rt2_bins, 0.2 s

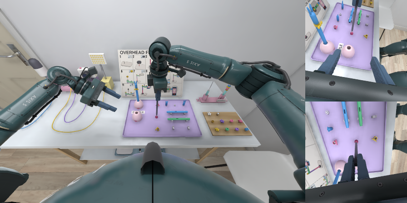R 456 -24 166, 0 0 -100, -99 -11 0, 7. L 429 167 158, 1 -76 -65, -100 0 -1, 70. Base. Head 0 46. Camera 110 0 491, 70 0 -72, 0 -100 0

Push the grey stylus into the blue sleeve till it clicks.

0 128 128 130 128 128 118 255 128 128 128 128 128 128 94 128 128 128 128 128
